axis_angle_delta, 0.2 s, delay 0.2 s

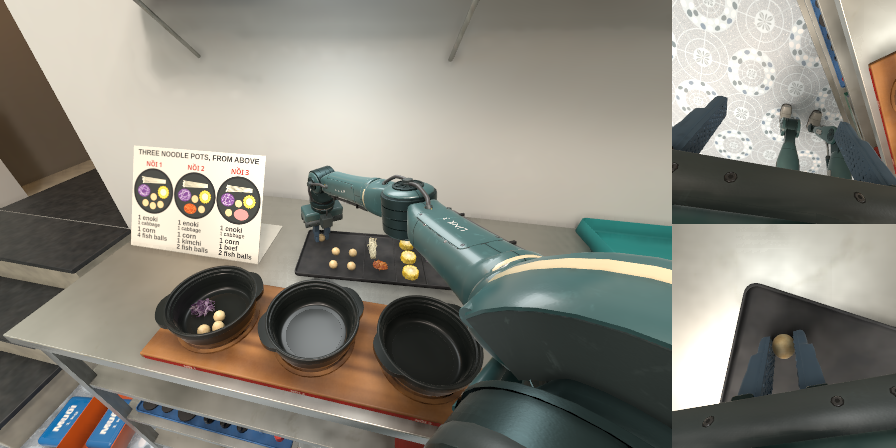R 640 -422 25, 15 -5 -99, -26 -97 1, 21. L 508 259 242, 0 0 -100, 0 -100 0, 110. Base. Head -38 35. Camera 99 -54 527, 65 -51 -57, -62 -79 0

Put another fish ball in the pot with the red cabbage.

right position: -1.8 4.4 6.4; rotation: 0.27 0.70 0.66 1.0; gripper: 1.7
left position: 0.0 0.0 0.0
base: 0.0 0.0 0.0
